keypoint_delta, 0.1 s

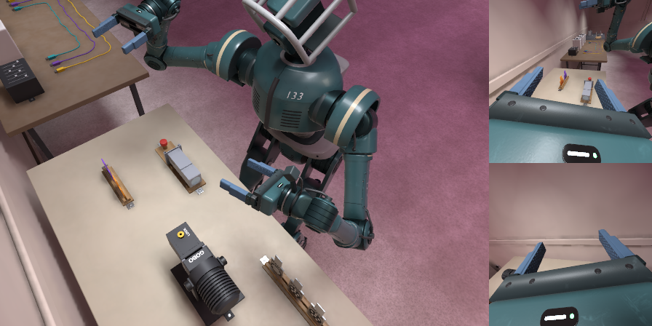R -344 504 786, -59 8 -80, -81 -4 59, 102. L -13 649 464, -82 8 57, 56 31 77, 100. Base. Camera 1008, 0 79 61, 100 0 0

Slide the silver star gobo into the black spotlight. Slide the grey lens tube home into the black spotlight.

R498525502505515513537511464 L521514497466493461514523506
